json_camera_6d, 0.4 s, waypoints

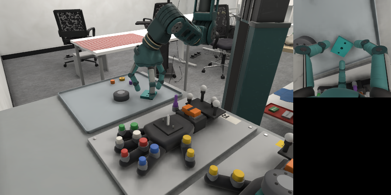R 9 -30 694, 3 88 47, 94 14 -32, 68, tips 0 -42 152, 36 21 153, -37 21 152. Base. Camera 332, -3 -88 -47
{"arm": {"position": [0.009, -0.030, 0.694], "rotation": [0.348, -0.453, 0.821, 0.937, 0.139, -0.321], "gripper": 0.068, "thumb": [0.000, -0.042, 0.152], "index": [0.036, 0.021, 0.153], "middle": [-0.037, 0.021, 0.152]}, "base": [0.000, 0.000, 0.000]}

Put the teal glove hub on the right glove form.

{"arm": {"position": [0.009, -0.018, 0.699], "rotation": [0.348, -0.451, 0.822, 0.937, 0.140, -0.320], "gripper": 0.068, "thumb": [0.000, -0.042, 0.152], "index": [0.037, 0.022, 0.152], "middle": [-0.037, 0.021, 0.152]}, "base": [0.000, 0.000, 0.000]}
